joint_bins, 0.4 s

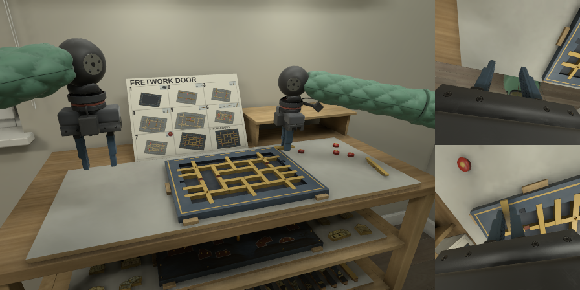R joints 89 45 -79 105 89 -99 156, 772 -189 75, 4 -1 -100, -99 10 -4, 11. L joints 118 65 -103 118 105 -95 52, 645 351 156, 0 0 -100, -1 -100 0, 45. Torso joints 451. Base. Camera 65 253 416, 88 -26 -39, -29 -96 -1

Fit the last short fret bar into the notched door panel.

122 120 127 135 130 128 126 0 128 128 128 128 128 128 128 105 128 128 128 128
